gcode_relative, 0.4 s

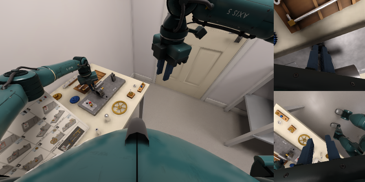R 395 -93 343, -1 1 -100, -88 -47 1, 28. L 589 306 41, -6 -4 -100, 43 -90 1, 8. Base. Head 0 50. Camera 107 0 592, 64 0 -77, 0 -100 0

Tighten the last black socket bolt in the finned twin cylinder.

T2 G91 G1 X-1.1 Y1.4 Z0.3 A0.0 B0.4 C24.2 S22.6
